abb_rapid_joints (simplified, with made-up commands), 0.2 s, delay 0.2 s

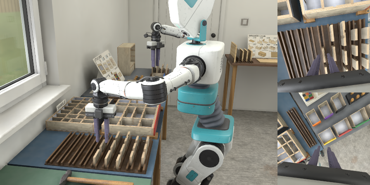R joints 120 72 -101 106 -76 104 62, 400 -379 239, 0 0 -100, -45 -89 0, 30. L joints 83 80 -91 105 -93 83 -53, 400 433 63, 0 1 -100, -98 -20 0, 30. Torso joints 329. Base. Camera -151 1438 666, 33 -89 -32, -94 -35 0
T_ROB_R: MoveAbsJ [119.7,71.9,-101.2,106.2,-76.2,103.9,61.9], v10, fine, tool0;
T_ROB_R: g_MoveTo 30.4;
T_ROB_L: MoveAbsJ [83.4,79.9,-91.1,105.4,-93.3,83.3,-52.7], v10, fine, tool0;
T_ROB_L: g_MoveTo 29.9;
Set_torso [329.4];
Set_base [0.0,0.0,0.0];

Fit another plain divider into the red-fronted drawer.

T_ROB_R: MoveAbsJ [119.6,72.0,-101.3,106.3,-76.3,103.7,61.9], v10, fine, tool0;
T_ROB_L: MoveAbsJ [84.4,79.1,-97.0,104.6,-94.4,78.4,-52.3], v150, fine, tool0;
Set_torso [330.7];
